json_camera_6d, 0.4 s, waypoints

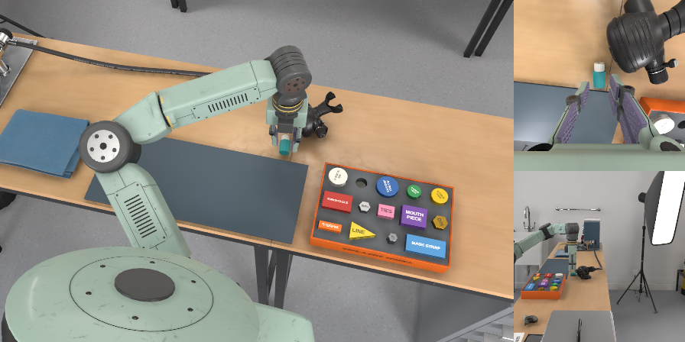R 66 -73 1103, 2 46 89, 99 9 -7, 33. Camera 1000, -2 -46 -89
{"arm": {"position": [0.066, -0.073, 1.103], "rotation": [0.114, -0.881, 0.458, 0.993, 0.092, -0.069], "gripper": 0.033}}

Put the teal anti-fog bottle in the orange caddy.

{"arm": {"position": [0.067, -0.058, 1.133], "rotation": [0.106, -0.882, 0.458, 0.994, 0.085, -0.066], "gripper": 0.033}}
